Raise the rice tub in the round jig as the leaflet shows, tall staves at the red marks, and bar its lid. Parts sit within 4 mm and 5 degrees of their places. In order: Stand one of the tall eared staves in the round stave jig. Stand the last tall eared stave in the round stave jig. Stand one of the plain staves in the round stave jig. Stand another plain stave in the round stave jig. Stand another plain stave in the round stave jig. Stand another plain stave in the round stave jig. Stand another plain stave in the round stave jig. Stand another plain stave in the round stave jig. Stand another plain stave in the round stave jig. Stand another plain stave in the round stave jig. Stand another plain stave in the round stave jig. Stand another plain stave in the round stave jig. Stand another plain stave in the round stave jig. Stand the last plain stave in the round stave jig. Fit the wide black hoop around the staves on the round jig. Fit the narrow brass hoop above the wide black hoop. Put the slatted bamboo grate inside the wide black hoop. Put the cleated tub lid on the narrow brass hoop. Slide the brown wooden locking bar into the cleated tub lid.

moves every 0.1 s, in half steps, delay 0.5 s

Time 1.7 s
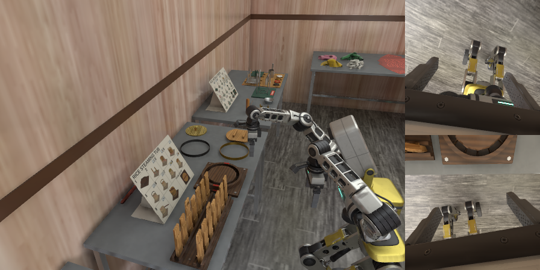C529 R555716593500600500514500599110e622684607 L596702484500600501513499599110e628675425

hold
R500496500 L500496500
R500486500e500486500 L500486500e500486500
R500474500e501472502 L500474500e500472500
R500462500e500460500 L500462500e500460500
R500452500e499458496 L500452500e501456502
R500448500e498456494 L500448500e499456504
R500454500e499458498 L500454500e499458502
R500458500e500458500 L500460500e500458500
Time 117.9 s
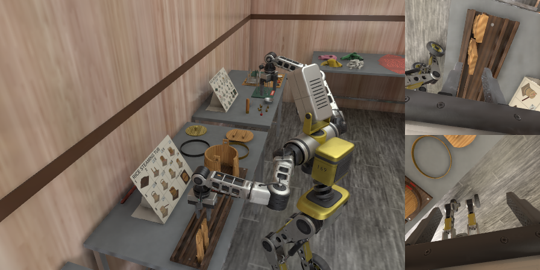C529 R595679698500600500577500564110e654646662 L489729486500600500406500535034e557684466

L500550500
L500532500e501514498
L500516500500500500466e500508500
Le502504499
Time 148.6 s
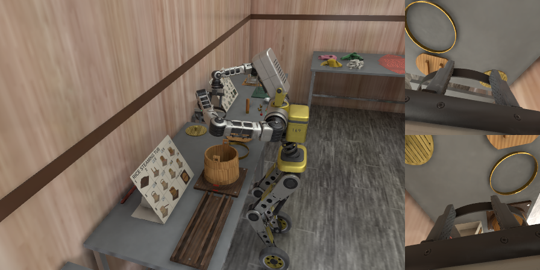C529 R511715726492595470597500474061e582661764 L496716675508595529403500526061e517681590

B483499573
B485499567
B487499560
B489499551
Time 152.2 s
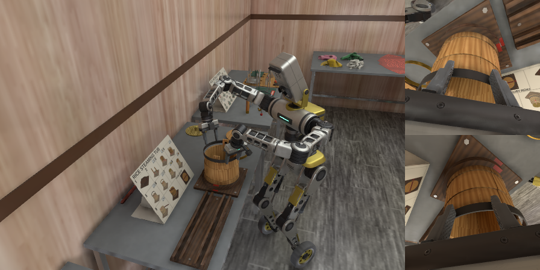C529 R504729636515595472588500547061e528666715 L529730589486595527412500453061e598687539

R514532482 L492530523
R514536482 L494534522
R514538482e491524498 L494536524
R513530480e491524496 L492530523
R511518480 L492520523
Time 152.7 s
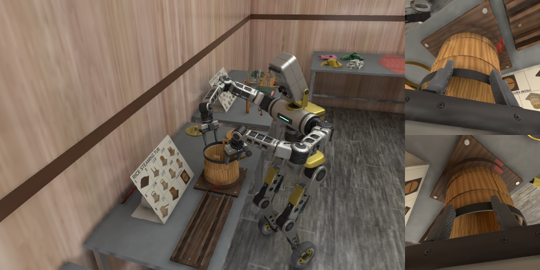C529 R504732636515595472588500547061e528668715 L528733589486595527412500453061e598689539

R511512480 L492512523
R514514482 L492510525
R514518482 L492514525
R514522482 L494520524
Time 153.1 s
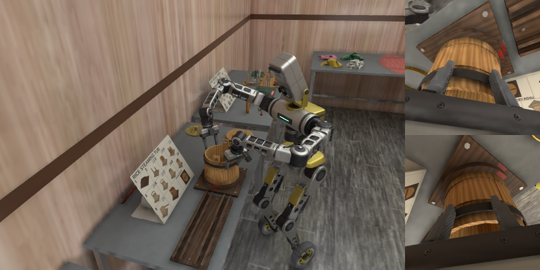C529 R504740636515595472588500547061e526672715 L529741589486595527412500453061e598693538

R513528480 L492526523
R513532480 L492530523
R511532480 L492532523
R511532480 L492530525
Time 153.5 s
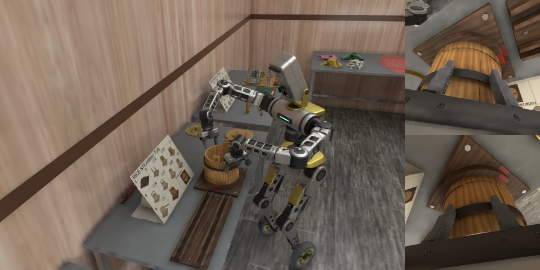C529 R504744636515595472588500547061e526674714 L528745589486595526412500453061e598695538

R513532480 L492530523
R513530480 L492528523
R513524480 L492522525
R513516480 L492514525
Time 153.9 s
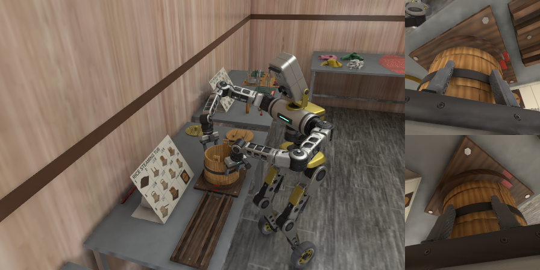C529 R504751636515595472588500547061e525677714 L528752589486595527412500453061e599699538

R513510480 L492510525
R511508480 L492506523
L492504523
hold
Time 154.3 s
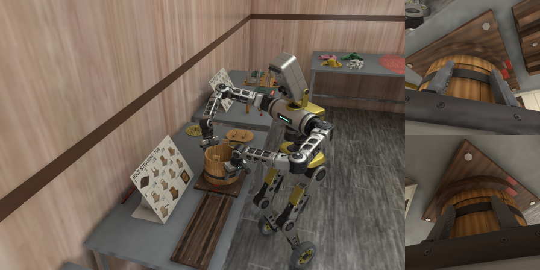C529 R504758636515595472588500547061e524680712 L528759589486595527412500453061e599702539

R513506480
hold
R512506482495500497500 L493504521
R506506490 L502504508
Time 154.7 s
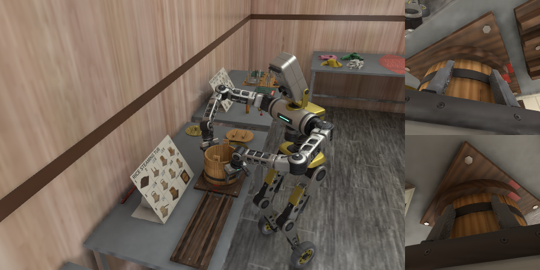C529 R504760636515595472588500547061e523680712 L529761589486595527412500453061e599703539

R501504502 L510502491
R494504514 L516486477
R488496524e505516524 L517462470
R488482522 L512426476
R489472522 L509398487
R496466524 L507382504500498500500
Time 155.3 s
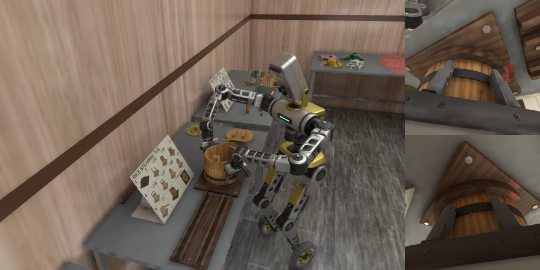C529 R504761636516594471588500547061e523681713 L529761589485595529412500453060e601703537

R502468531 L511382524e497436503
R510482545 L521406561500498500500
R519500559500498500500 L532438593500498500500
R526512570500496500500 L540470611500496500500
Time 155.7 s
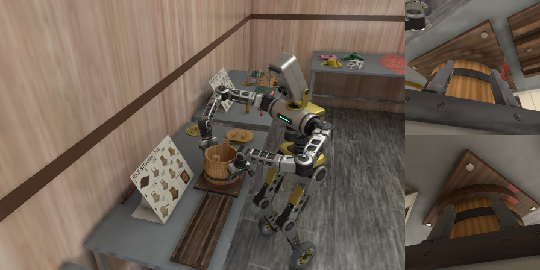C529 R502759640516594470588500547061e525682718 L532750584484594530412500453060e605697534

R529516575 L542488619
R530516579499496498500 L543498623
R528516579 L543502623502498499500
R528518579502496499500 L545502622502496499500
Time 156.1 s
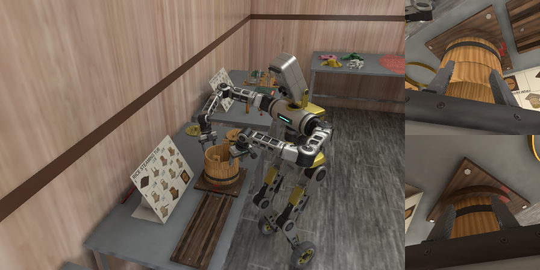C529 R503754649516594470588500547061e529682727 L536728592483594530412500452060e602686536

R530518579502496499500 L544500621
R530516579 L544502621500498500500
R530516579500496500500 L542508621500498500500
R530516579 L539534610500498500500
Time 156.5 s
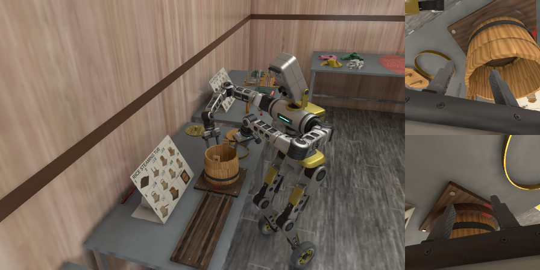C529 R509757665517594470587501549061e539687742 L545725618483594529413499450060e593682544

R530516579502496499500 L532562593502496499500
R530516577 L521594561
R529516575500496500500 L510616528502498499500
R528516569 L502624508500498500500
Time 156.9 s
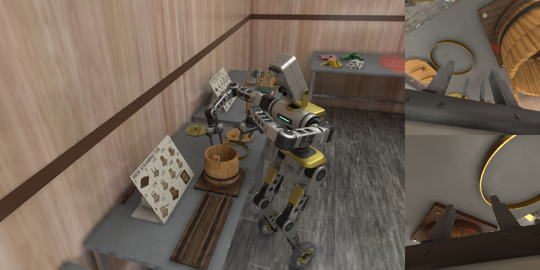C529 R515760682517594470586500551061e552694754 L554726644482594529414499448060e582677562

R523512560 L501620502501498502500
R517510545501498498500 L500596500e494544510
R511508530 L501566498500498500500
R506504515 L501532498
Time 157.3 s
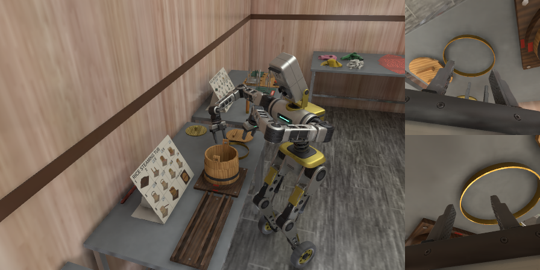C529 R522764698518594471584500553061e568700762 L560742661482594528416500446060e576684574

hold
L498500499
hold
R498504501 L498502501
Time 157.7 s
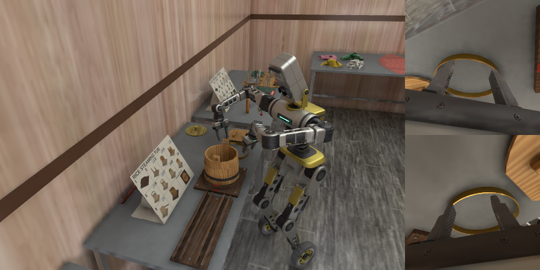C529 R527766710519594471583500555061e577702764 L560764662481594528416500445060e575694577

R499522496 L491520507
R498540492 L485538513
R498546492 L486544510
R499542496 L493540506
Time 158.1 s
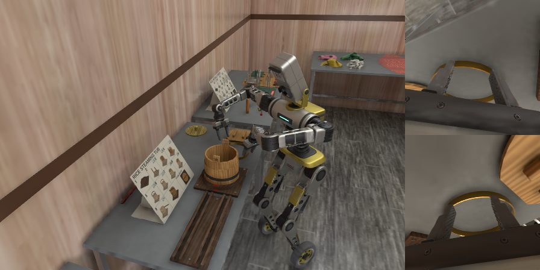C529 R527766711519594471583500555061e577702764 L560767661481594528417500445060e575695577

R503530495501500502500e487488497 L495530505
R506516490e491490498 L494518508
R509506487e494488500 L493508512
R508500485 L492502515
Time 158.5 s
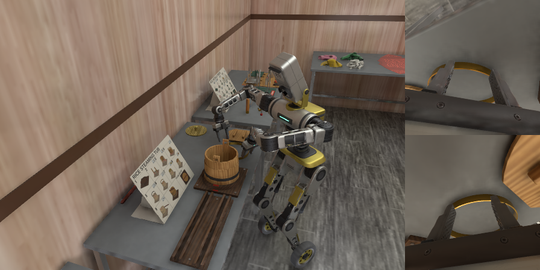C529 R527772710519594471583500555061e574701764 L558772663481594528417500445060e574699580

R510500485 L492498515
R511500480 L489498520
R511500480 L489498520
R511496480 L489494520507502502500
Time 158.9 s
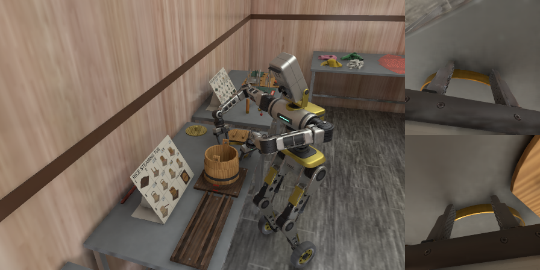C529 R528778708519594472583500555061e572699763 L557778664481594528417500445060e574702582

R511480480 L489478520
R513460480 L489458520
R512448478 L490442517
R511444472 L489438511
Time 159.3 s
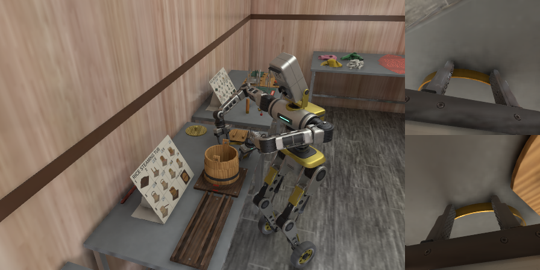C529 R528778708517595474583500556062e571698763 L556778665482595525417499444061e574702584

R506436463 L484428502
R504426455 L482418495
R502416448 L480410489
R501412446e473502491 L479404485e511450466
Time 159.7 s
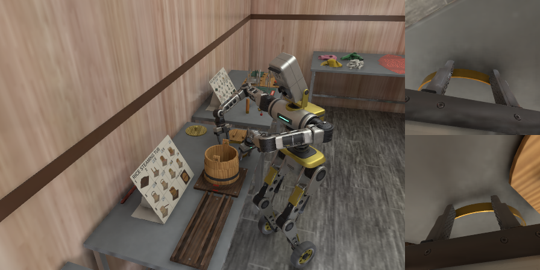C529 R528772708517595475583500555062e574698764 L556774665483595525417499444061e574699583

R501410446e465500487 L477402486
R501410446e463494487 L477402486
R501412446 L477402486
R499412444 L477402484
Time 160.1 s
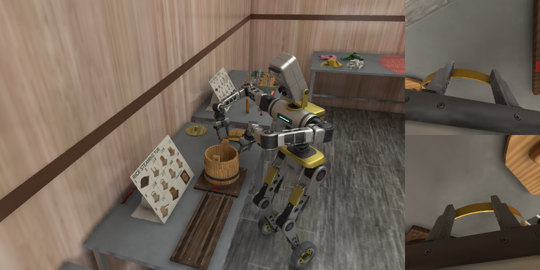C529 R526758704517595475583500555062e572698763 L555759661483595525417500444061e575691577

R498412440 L476406482
R497416437 L475410476
R493424425 L469418465
R488436414 L467430455
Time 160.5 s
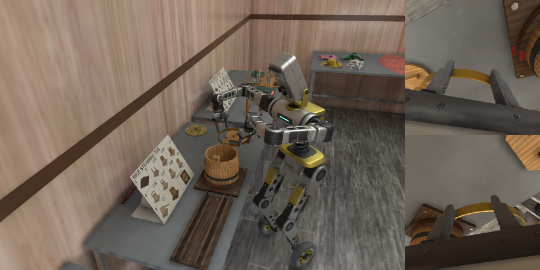C529 R524739696517595475583500555062e564696760 L552740653483596524417500444061e578680569

R486456406 L465450448
R486474406 L465468448
R491488417 L468482459
R494496427e469478463 L472490468
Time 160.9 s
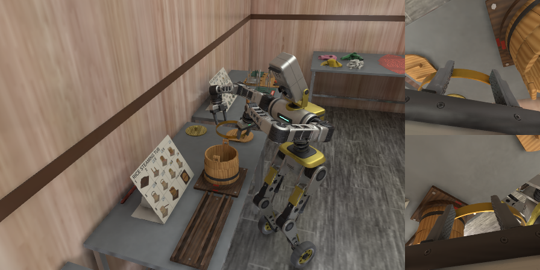C529 R521721687517595475583500555062e552690754 L549722644483596525417500444061e583674562

R491500417e467474455 L468496459
R485500400 L463498442
R481502389 L460500430
R481502389 L460500430
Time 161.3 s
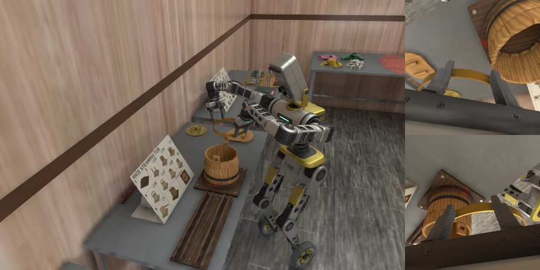C529 R515713672517595475583499555062e540684743 L543714629484595525417500445061e588674553

R482504391 L460502432
R484506392 L461502434
R488506406 L465502448
R496502426 L472502468
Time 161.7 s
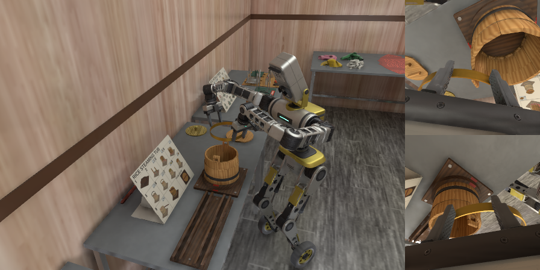C529 R510713658518595475583499555062e532679731 L538714615484595525417500445061e593677546

R505498451 L482498495
L489496511
hold
hold
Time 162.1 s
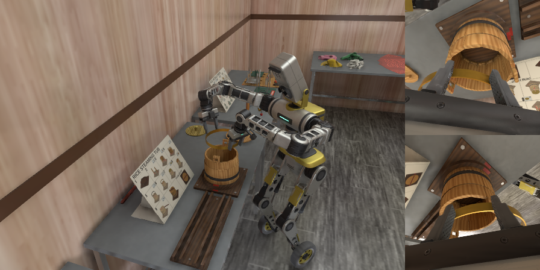C529 R504715639518595475584499555062e525676715 L532715596484595526417501445061e598680541

R515508481 L492506525
R516518483 L493516527
R516522483 L493520527
R516518483 L492518525
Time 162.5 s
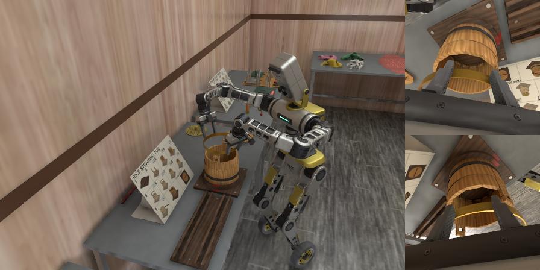C529 R502715634517595475584499555062e524676711 L530716591483595526417500445061e598681540

R515514481 L492514525
R515514481 L492512523
R515514481 L492512523
R515516481 L492514523
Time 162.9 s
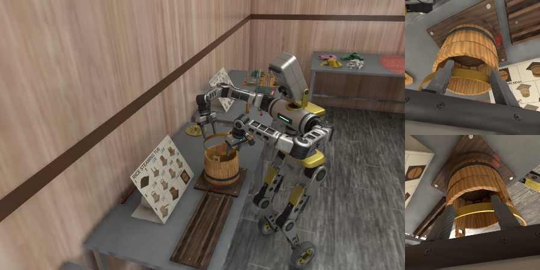C529 R502718634517595475584499555062e524678712 L530719591483595525417500445061e599682539

R515520479e501502502 L492518523
R513524480 L492522523
R515524479 L492524523
R515524481 L492524523
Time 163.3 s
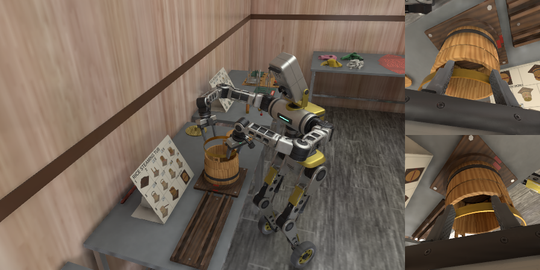C529 R502722635517595475584500555062e524679713 L530723591483595525417500445061e599684539

R515518481 L492518523
R515514481 L492512523
R515512479 L492512523
R513514480 L492516523
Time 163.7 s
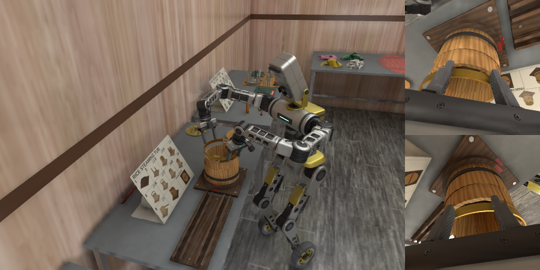C529 R502727635517595475583500555062e524680713 L530728591483595525417500444061e599687538

R513520480 L492522523
R515524479 L492526523
R515526481 L492524523
R514524482 L492522523
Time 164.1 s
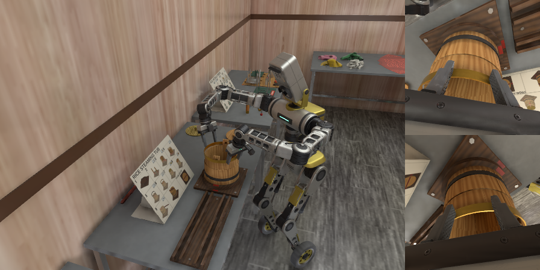C529 R502732635517595474584500555062e524682714 L530732591483595525417500444062e599689538

R514522482 L490518524
R514516482 L492514523
R515510481 L492510523
R515510481 L492508523
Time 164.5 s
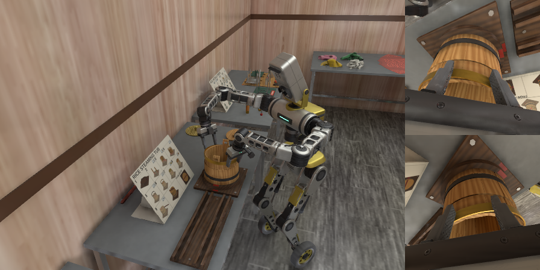C529 R502737634517595474583500555062e523684714 L530738591483595525417500444062e599692538

L489504522
hold
R513504480
hold
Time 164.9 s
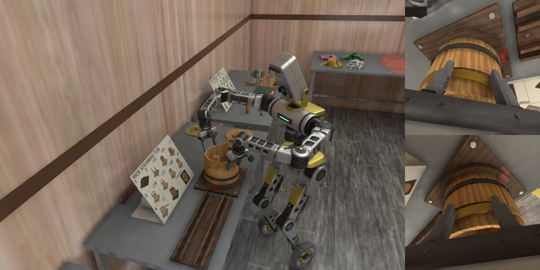C529 R502741635517595474583500555062e523686714 L530742591483595526417500444062e599694537

R512504484 L491496521
R503504495 L499496511
R494502510 L506496498
R485490521 L515492486
R480474531 L518486474
R482462538498502501500 L520468476
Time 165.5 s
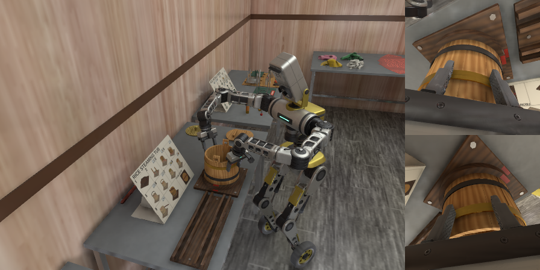C529 R502742634518595474583500555061e523686714 L530743591483595526417501444062e599694537

R482464553500510500490e506494521 L523448477501502502500e524470483
R480488578504530501500e527496561 L539438475493512504500
R479512602507552504500e542500584 L558436471488522508540
R476526615507562504500e552508589 L573438471485530513540
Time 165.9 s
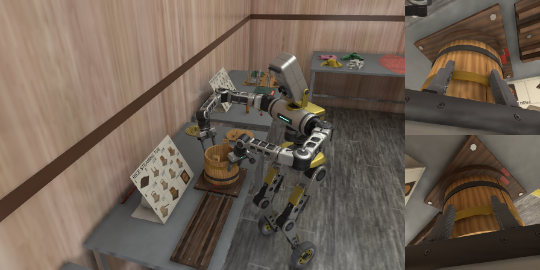C529 R500741637519594472583500556061e524686717 L532742589481594528417500445060e604694534

R475528619509566504500 L577440470482536516539
R475530619511566501500 L576442468482540517500
R476528621510566499500 L576440468485540519500
R478528622510566497500 L577442470485538521500
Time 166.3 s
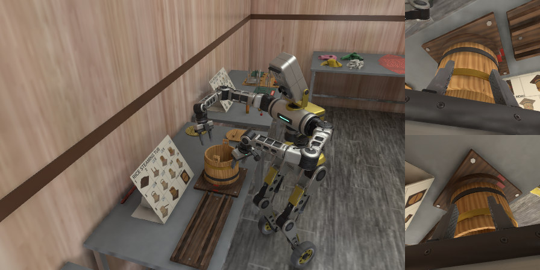C529 R496736651514595471591500542051e530686730 L539731584481594527414496450060e611688530

R478528622512566497500 L575442473487538520500
R478530620512566497500 L573440473489538522500
R478528620509566495500 L575440471491540521500
R480528622509566493500 L575440473494540522500
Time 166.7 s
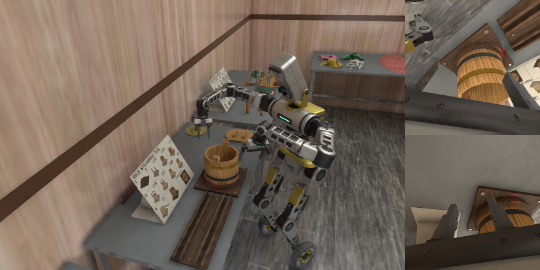C529 R491742677498597474600500495051e542689745 L555718577474594521405480475110e628684523

R480528622509566493500 L576438475496540524500
R480528622509566493500 L576438475496538524500
R482528621506566492500 L574438475499538525500
R482528621504566491500 L575438477503540524500
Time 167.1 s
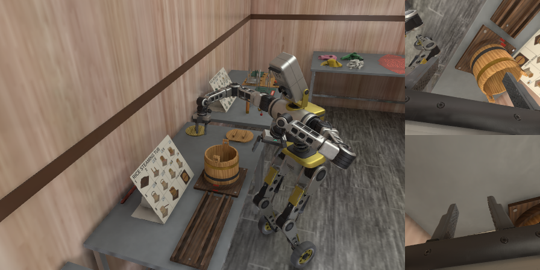C529 R486749703491598484585500448051e551693753 L571705571465591521407463504110e647684521

R482528619504566491500 L576438476505540524500
R482528615504564491500 L573440478506538523500
R485526608504560491500 L565446482506534521500
R486520585502548493500 L550458486506526515500
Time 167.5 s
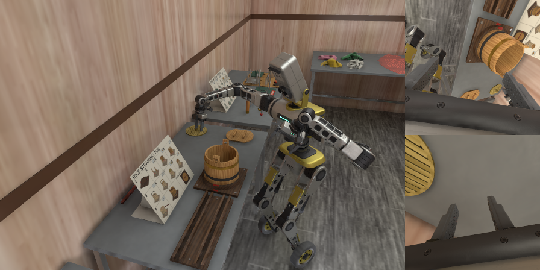C529 R482754729491599494550500413051e555694756 L588692566455585529421448531110e668687523

R489514557501532496500e469496478 L535472490505518509500
R493506527499516498500 L517486493e505502503
R496500507 L506494498
hold
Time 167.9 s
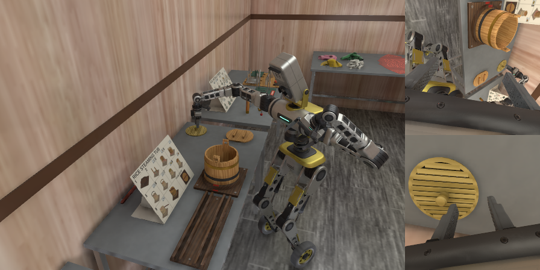C529 R479760755497600499503499400051e551694753 L603680561451575545443434548110e681690528

hold
R498520501501498502500
R498538499502496501500
R498544499e485504490
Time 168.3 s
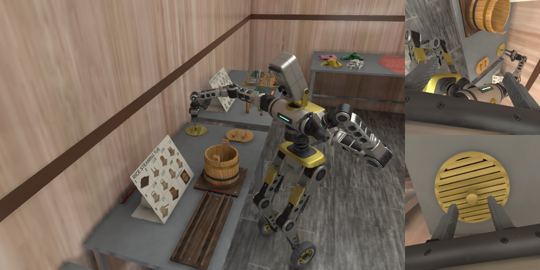C529 R478763765500600499482499402051e546695750 L610675559452571552452429552110e683690529

R498540501e482504488
R498526501
R500512500498500501460
R502504499498500501460
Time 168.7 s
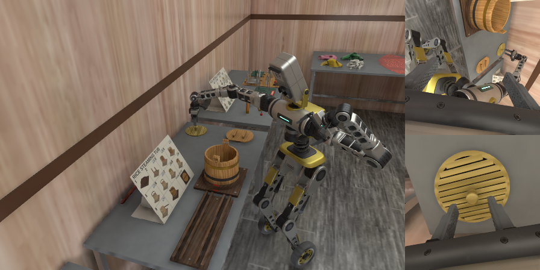C529 R477765765499600500483500401051e546695749 L610674559452571552452430552110e683690529

R500502500500500500464
hold
hold
hold
